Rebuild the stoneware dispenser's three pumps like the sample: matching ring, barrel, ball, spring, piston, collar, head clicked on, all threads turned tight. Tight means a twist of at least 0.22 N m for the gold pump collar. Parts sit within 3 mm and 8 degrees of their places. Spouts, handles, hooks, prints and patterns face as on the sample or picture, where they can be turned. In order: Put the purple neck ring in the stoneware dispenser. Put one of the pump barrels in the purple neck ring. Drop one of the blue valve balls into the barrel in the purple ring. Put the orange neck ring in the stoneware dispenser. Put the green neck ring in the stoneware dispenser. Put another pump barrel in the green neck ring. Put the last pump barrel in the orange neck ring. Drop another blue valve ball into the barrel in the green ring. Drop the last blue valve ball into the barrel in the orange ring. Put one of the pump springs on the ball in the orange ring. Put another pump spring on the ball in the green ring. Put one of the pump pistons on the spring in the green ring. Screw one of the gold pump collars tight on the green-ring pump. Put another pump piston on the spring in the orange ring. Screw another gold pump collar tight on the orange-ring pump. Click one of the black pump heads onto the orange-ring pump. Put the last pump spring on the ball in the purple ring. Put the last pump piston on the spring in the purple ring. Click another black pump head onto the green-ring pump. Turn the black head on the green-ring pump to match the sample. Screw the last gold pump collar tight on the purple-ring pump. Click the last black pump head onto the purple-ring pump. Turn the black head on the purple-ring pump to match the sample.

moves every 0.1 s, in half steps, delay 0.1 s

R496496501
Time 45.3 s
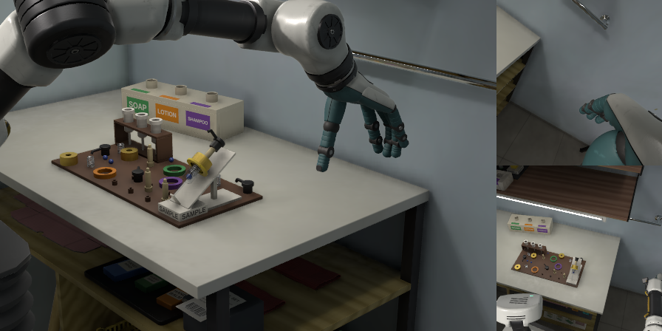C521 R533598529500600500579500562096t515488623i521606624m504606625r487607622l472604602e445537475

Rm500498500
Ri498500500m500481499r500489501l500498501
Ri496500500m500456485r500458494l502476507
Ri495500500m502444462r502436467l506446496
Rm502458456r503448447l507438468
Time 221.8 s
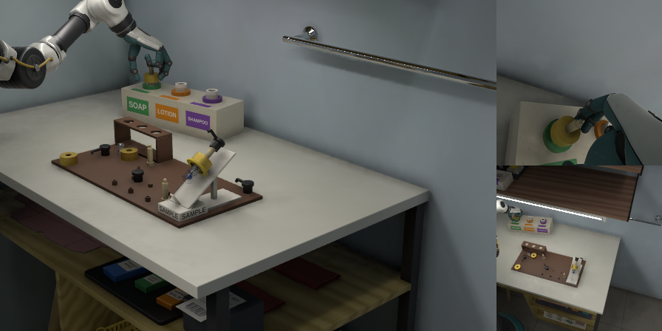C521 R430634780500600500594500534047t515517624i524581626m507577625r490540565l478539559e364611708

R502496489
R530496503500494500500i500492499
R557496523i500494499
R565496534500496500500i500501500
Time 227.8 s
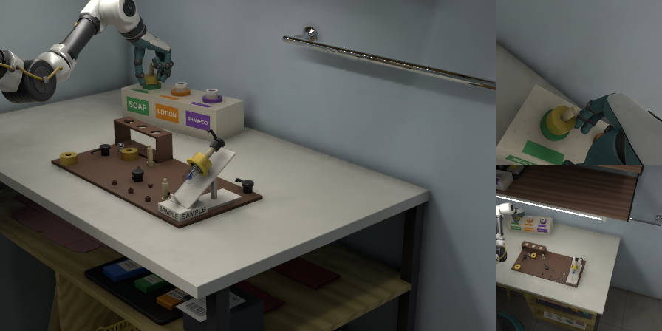C521 R433634777500600501572500569044t515517624i523577625m506576625r490540566l479539559e372615700

R534496552500496500500i501503500
R513494540500496497500
R493494520500494497500i500503500
R476496501
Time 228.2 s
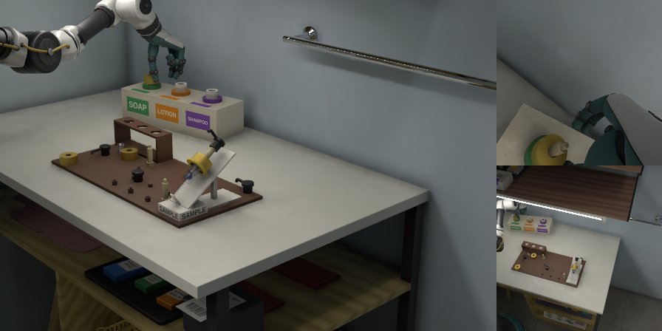C521 R440634787499600499570501572044t515517624i524575625m506577625r490540566l479539559e373600709

R465496493502496499500t502502500
R459496498503496500500
R459496508501494502500t504500500
R466496518500494500500t506501500
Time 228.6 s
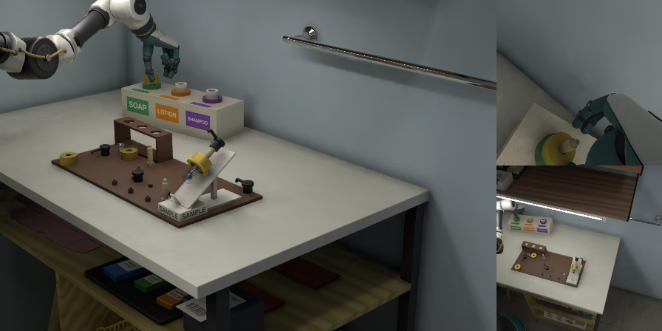C521 R436634787500600500567500574044t511517624i524576625m506577625r490540566l479539559e372605707

R474496522
R481496521500496500500t506504500
R483496507500496500500t505505500
R475496483500496500500t503506500
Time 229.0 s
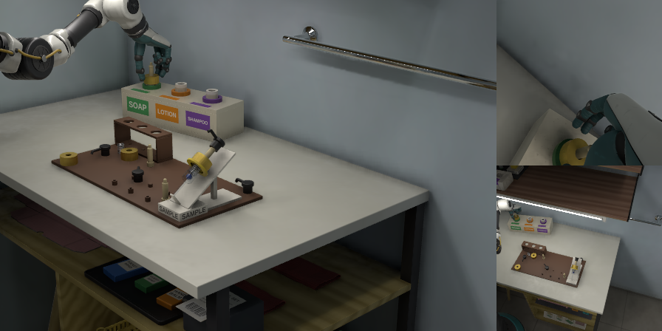C521 R431635790500600500565500576047t516514624i524576625m506577625r490540566l479539559e369605709

R479496465500496500500t500503500
R497496462500496500500t497500500
R517494470500496500500
R527496473500496500500t498498500m500496499
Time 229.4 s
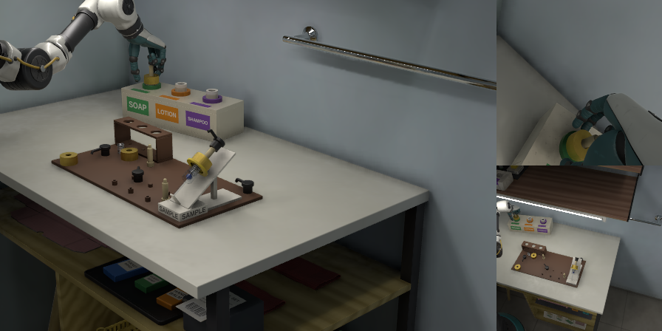C521 R428635787500600500562500578043t518519624i524576625m506578626r490540566l479539559e369611705

R524496472500496500500t499499500m500495499
R521496467500496500500i499497500m500496499
R511498464500494500500i499495499m500499500
R499498466i499493499m500501500
